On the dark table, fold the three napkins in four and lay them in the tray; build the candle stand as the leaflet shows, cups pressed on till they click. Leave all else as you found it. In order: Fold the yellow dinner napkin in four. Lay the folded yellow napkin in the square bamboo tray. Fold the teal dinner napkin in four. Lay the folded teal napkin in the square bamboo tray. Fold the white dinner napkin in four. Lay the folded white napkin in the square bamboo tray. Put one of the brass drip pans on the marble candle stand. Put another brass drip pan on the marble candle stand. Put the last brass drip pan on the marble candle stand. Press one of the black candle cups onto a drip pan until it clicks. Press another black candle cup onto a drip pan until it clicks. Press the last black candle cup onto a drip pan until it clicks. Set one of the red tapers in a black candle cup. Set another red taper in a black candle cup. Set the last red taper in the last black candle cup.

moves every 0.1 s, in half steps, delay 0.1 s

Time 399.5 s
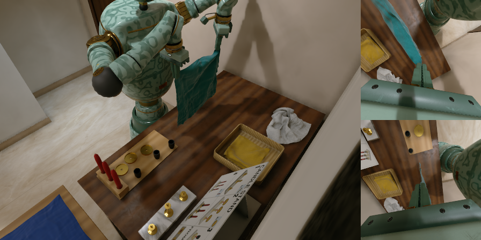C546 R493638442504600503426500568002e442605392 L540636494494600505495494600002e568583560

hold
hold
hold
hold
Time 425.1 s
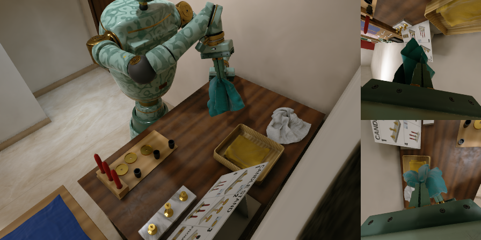C546 R537628428523594473415532541002e467604406 L541658439493532405600500492001e556670556

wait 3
R496500498503500500500 L503494506503502497500
R493502495506500497500 L507490510507504493500
R490506492510500491500 L513482515516508488500
R488508490513502488500 L518474519523512484500
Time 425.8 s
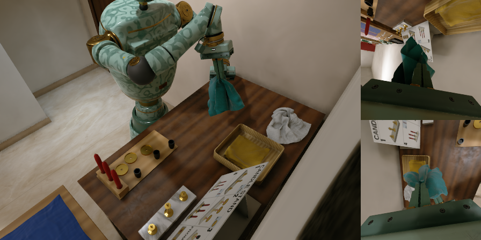C546 R536628427523594475415532542002e466605405 L541657440492534406600498491001e558668556

R488510487516502488500 L519468521528514483500
R491512490518502487500 L520466522528514483500
R493512493516502485500 L517466522526514481500
R495512494516500485500 L516464518528514480500
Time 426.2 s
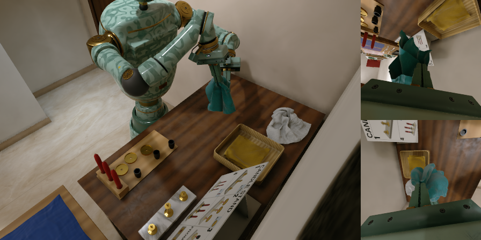C546 R534631425532594485419535547002e461613400 L546651444489552415597488480001e568653554

R496512498518500487500 L513462515529514482500
R497514500518502487500 L511462512529514482500
R501514501518504487500 L508464509529512484500
R503512503519504488500 L505462506530508486500
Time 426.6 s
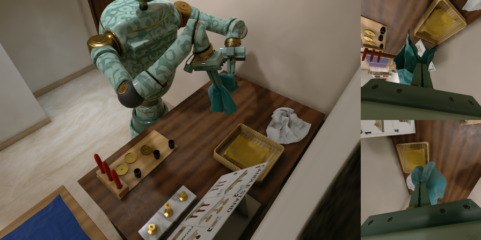C546 R533634424542591497423537552002e456623397 L549644447491570429592479467001e574637548

R504514504520504490500 L506460503533502489500
R507514507520504490500 L504460502533496492500
R511514509519506488500 L504460502534492493500
R512514510517506489500 L504458502534490493500
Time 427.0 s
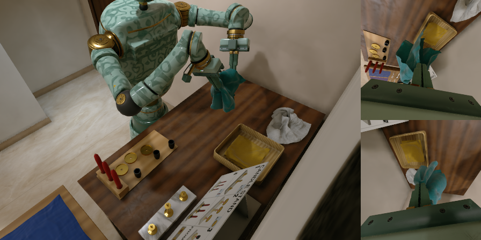C546 R534637425550586509428535560002e453632397 L551636448496586449590480460001e575620538

R514516512519504491500 L503456497534492493500
R515516513520504490500e501546516 L502456496534492493500
R516516515519506491500e502546517 L500458494534492493500
R518514516517504492500 L497460494531492493500
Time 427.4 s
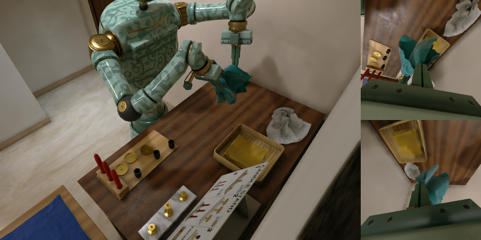C546 R538640428557580519433531567002e452641399 L552627448504596473591486462001e570601527

R515510513513502494500 L496468496523494495500
R510506508509502495520 L496478496514496498500
R505502506 L499490499
L500496500501500499500
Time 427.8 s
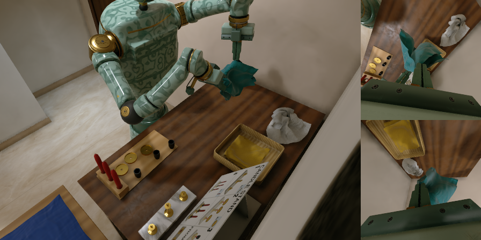C546 R541643430561575526436527571007e453648402 L552621446508599491593489464001e562589518

hold
hold
hold
hold
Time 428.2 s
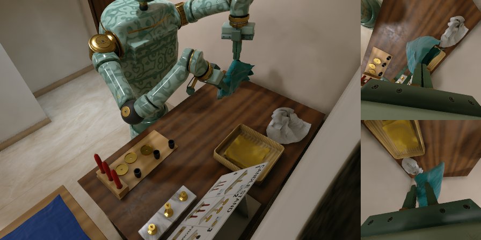C546 R541643430561575526436527572022e453648402 L552620446509599492593489464001e562588518

R494500497501500499500 L499500501499496501500
R488500492503500497506 L499500501500490503500
R478500485503500494500 L499498501498482504500
R470500476505500493504 L499498501498474504500
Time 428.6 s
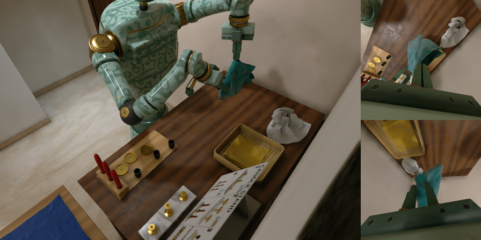C546 R540643430562574527436527572028e451649402 L552620446508599492594490468001e562588518

R466502474507498493500 L499498501498470507500
R467502476506498492505 L500498500498470507500
R470502479506500492500 L500498500498468507500
R474502483507500493503 L500498500498468507500
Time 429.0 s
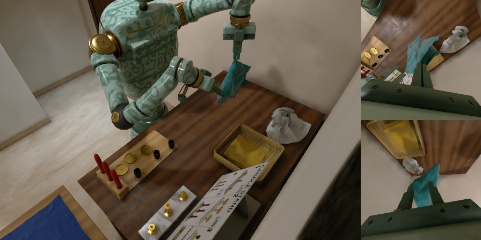C546 R534644424565569531437528573037e443653400 L552620446505600492599494488001e561586519

R479504489507500493500 L499498501498468507500e501500504
R483504494506500495500 L500500503498468507500
R486502497507504493500 L501500501498468507500
R489502499509506495500e483522511 L501498501498468507500
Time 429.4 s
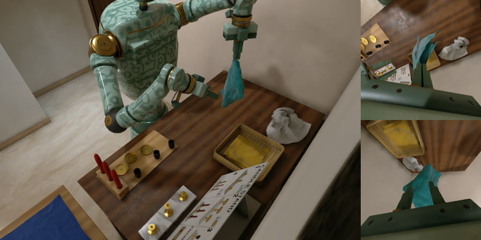C546 R529644421569564534438527574040e436657400 L552620446502600492599499513001e561585520

R489504499510508496500e487522512 L499498501498468507500
R490506501510508496503 L500498500497468508500
R492506500510508496500 L501498501497468508500
R492504500510508496500 L501498501498470507500
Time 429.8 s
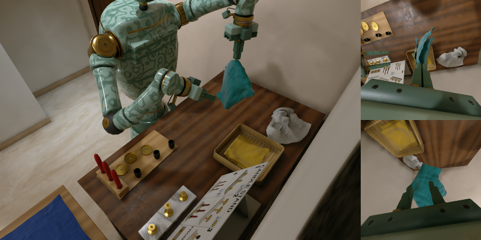C546 R527645421573559535444524579043e432662402 L552620446499600491593505536001e561584521

R490504501510508496500 L499498501501470510500
R490504501509508495500 L499498501504470513500
R492506500507508496500 L499498501504470513500
R491506502510508496503 L499500501504470513500
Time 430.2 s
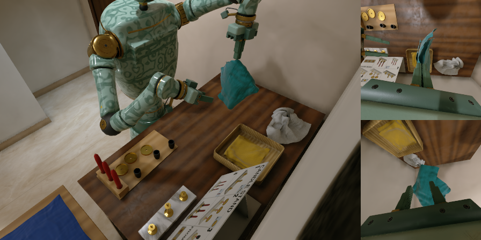C546 R525646421577554534449519584043e428666404 L552620446493599490581511557001e561582522

R491506502510508496500 L500500503505472514500
R491506502509508495500 L500500503504472516500
R491506502509508495500 L499500501502470514500
R491506505510508496500 L500500503504470513500
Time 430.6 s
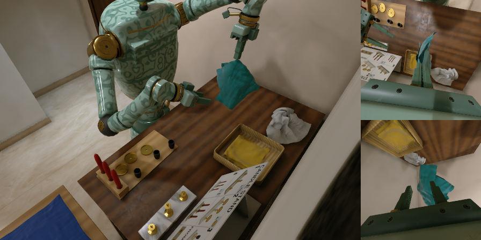C546 R523648421581549533455515588046e424670407 L552620446485598491565517574001e561582522

R491506505510508496500 L500500503505470514500e508514500
R491506505510508496503 L499500501505472514500e514530498
R491506505510508496500 L500500500505472514500e513530496
R491506505509508495500 L501500501505470514500e511522503
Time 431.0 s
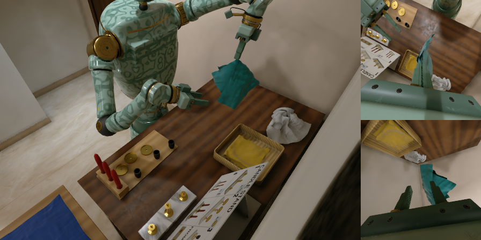C546 R521649422584544531461509592047e420674410 L552621447477597490545520587001e562585523

R491506508509508495500 L499500501505470514500e511522503
R490506509510508496500 L499500501504470513500
R490506507509508498500 L501502501504472513500e511518509
R490506509507508496504 L501500501504472516500
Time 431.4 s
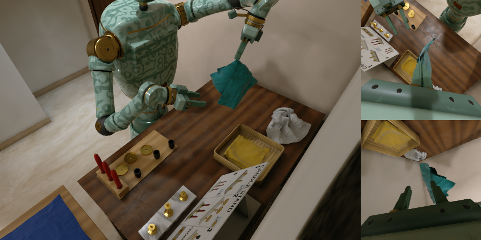C546 R519651423587539529467503594049e417678415 L552621447469594487523520595001e565589523

R491508517506508495500 L500500500504470516500e511516512
R493508522503510494500 L500500500504470513500
R494506529502512496500 L499500501504472513500
R496506534502510496503 L500502503504474513500
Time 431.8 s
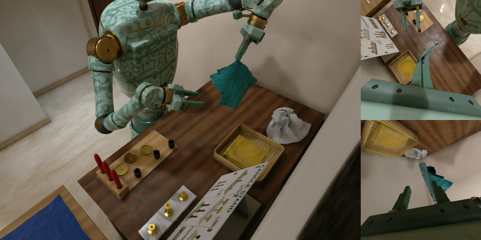C546 R518653426591534525473500596053e414682421 L553621447463591482499519598001e567592526

R497504527502508496500 L501500501502480509500
R498502518 L500498500503488506500
R498500510499502499500 L500498500
hold
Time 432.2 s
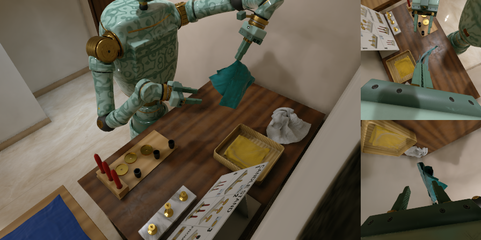C546 R517653432593532520479500598056e413686428 L553621447459589479483516597001e568592528

R500500500500500500500
hold
hold
hold
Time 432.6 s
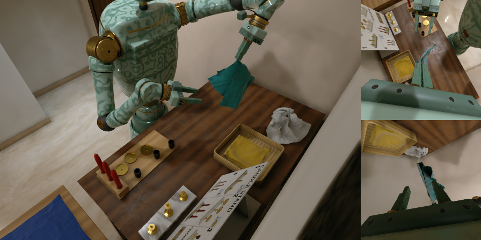C546 R517654432593531519480500598056e413686428 L553621447459589479483515597001e568593528

hold
hold
hold
hold
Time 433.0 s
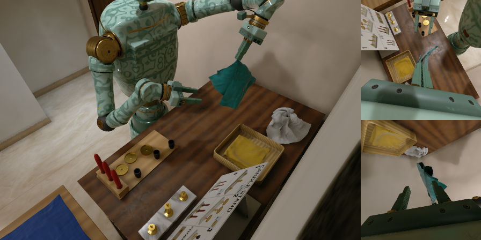C546 R517654432593531519480500598056e413686428 L553621447459589479483515597001e568593528

hold
hold
hold
hold
